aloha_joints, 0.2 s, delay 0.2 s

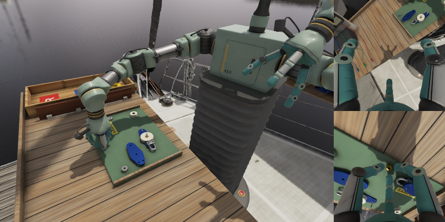R joints 77 29 -80 56 -134 104 -82, 633 -272 905, 0 0 -100, -26 -97 0, 26, tips 0 -22 147, 18 11 146, -18 10 146. L joints 104 52 -46 141 -118 125 -63, 357 182 1256, 52 -28 -81, -39 -92 7, 142, tips 0 82 147, 71 -41 147, -71 -41 147. Torso joints 416. Base. Camera 870 279 1465, -62 -54 -57, -68 73 5
[1.807, 0.910, -0.803, 2.467, -2.064, 2.185, -1.095, 1.00, 0.000, 0.082, 0.147, 0.071, -0.041, 0.147, -0.071, -0.041, 0.147, 1.337, 0.506, -1.397, 0.973, -2.346, 1.812, -1.423, 0.19, 0.000, -0.022, 0.147, 0.018, 0.011, 0.146, -0.018, 0.010, 0.146, 0.416, 0.000, 0.000, 0.000]

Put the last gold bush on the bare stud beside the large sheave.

[1.807, 0.910, -0.803, 2.467, -2.064, 2.185, -1.095, 1.00, 0.000, 0.082, 0.147, 0.071, -0.041, 0.147, -0.071, -0.041, 0.147, 1.323, 0.504, -1.394, 0.972, -2.347, 1.797, -1.415, 0.19, 0.000, -0.022, 0.147, 0.019, 0.011, 0.147, -0.019, 0.010, 0.146, 0.416, 0.000, 0.000, 0.000]
